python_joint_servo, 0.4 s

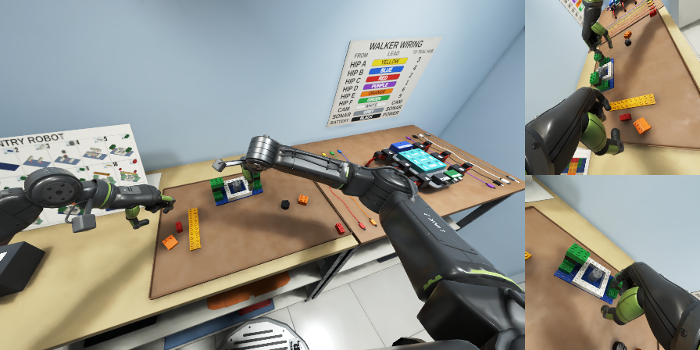R joints 73 21 -74 98 43 -83 60, 537 -11 110, 1 0 -100, 98 20 1, 24, tips 15 20 124, 15 73 125, 7 43 74, -10 41 63, -22 39 58. L joints 61 75 -61 116 94 -58 -17, 421 258 110, -1 0 -100, -59 81 0, 23, tips 16 -20 107, 17 -74 108, 6 -43 75, -10 -40 66, -21 -39 59. Torso joints 393. Base. Camera 105 -8 547, 72 -9 -68, -12 -99 0
right.servo_j([1.281, 0.372, -1.286, 1.712, 0.751, -1.452, 1.052])
right.gripper.move(0.024)
right.move_thumb(0.015, 0.020, 0.124)
right.move_index(0.015, 0.073, 0.125)
right.move_middle(0.007, 0.043, 0.074)
right.move_ring(-0.010, 0.041, 0.063)
right.move_little(-0.022, 0.039, 0.058)
left.servo_j([1.058, 1.304, -1.063, 2.030, 1.640, -1.019, -0.301])
left.gripper.move(0.023)
left.move_thumb(0.016, -0.020, 0.107)
left.move_index(0.017, -0.074, 0.108)
left.move_middle(0.006, -0.043, 0.075)
left.move_ring(-0.010, -0.040, 0.066)
left.move_little(-0.021, -0.039, 0.059)
torso.move(0.393)
base.move(0.000, 0.000, 0.000)

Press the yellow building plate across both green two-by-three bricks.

right.servo_j([1.163, 0.731, -1.244, 2.038, 0.753, -1.434, 1.085])
right.move_ring(-0.010, 0.041, 0.066)
right.move_little(-0.021, 0.039, 0.060)
left.servo_j([1.051, 1.185, -1.137, 1.969, 1.657, -1.003, -0.478])
left.gripper.move(0.024)
left.move_thumb(0.016, -0.019, 0.106)
left.move_ring(-0.010, -0.041, 0.066)
